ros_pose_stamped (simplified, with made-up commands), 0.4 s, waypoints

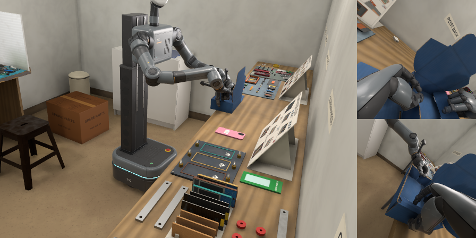R 623 -80 867, 9 9 -99, 12 99 10, 21, tips 17 21 124, 26 73 124, 6 44 71, -13 40 64. L 618 112 878, 14 -97 -17, -97 -17 17, 0, tips 20 -35 123, 24 -52 122, 6 -44 74, -13 -41 65. Base. Camera 1228 -1763 1574, -43 80 -43, 86 50 7
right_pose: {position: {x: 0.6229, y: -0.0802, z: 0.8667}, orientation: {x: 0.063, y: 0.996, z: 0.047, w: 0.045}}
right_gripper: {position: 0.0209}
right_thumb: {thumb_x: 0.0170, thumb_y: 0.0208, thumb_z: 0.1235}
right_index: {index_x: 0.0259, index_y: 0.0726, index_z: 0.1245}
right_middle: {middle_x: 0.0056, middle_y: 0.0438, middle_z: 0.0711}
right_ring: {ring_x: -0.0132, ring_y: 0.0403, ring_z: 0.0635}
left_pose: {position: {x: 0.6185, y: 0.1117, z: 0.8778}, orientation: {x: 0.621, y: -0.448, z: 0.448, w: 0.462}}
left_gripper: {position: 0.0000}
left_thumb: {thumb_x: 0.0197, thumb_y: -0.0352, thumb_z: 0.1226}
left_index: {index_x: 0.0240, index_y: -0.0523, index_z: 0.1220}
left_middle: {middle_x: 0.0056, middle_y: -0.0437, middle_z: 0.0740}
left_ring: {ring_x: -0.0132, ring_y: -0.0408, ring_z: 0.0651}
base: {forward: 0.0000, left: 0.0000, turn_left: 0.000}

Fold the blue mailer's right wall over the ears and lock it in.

right_pose: {position: {x: 0.6249, y: -0.0845, z: 0.8594}, orientation: {x: 0.083, y: 0.994, z: -0.036, w: 0.058}}
right_gripper: {position: 0.0115}
right_thumb: {thumb_x: 0.0170, thumb_y: 0.0269, thumb_z: 0.1222}
right_index: {index_x: 0.0259, index_y: 0.0676, index_z: 0.1239}
right_middle: {middle_x: 0.0056, middle_y: 0.0438, middle_z: 0.0710}
right_ring: {ring_x: -0.0131, ring_y: 0.0404, ring_z: 0.0634}
left_pose: {position: {x: 0.6195, y: 0.1126, z: 0.8676}, orientation: {x: 0.626, y: -0.441, z: 0.442, w: 0.467}}
left_gripper: {position: 0.0049}
left_thumb: {thumb_x: 0.0172, thumb_y: -0.0321, thumb_z: 0.1235}
left_index: {index_x: 0.0250, index_y: -0.0617, index_z: 0.1246}
left_middle: {middle_x: 0.0056, middle_y: -0.0437, middle_z: 0.0742}
left_ring: {ring_x: -0.0132, ring_y: -0.0407, ring_z: 0.0646}
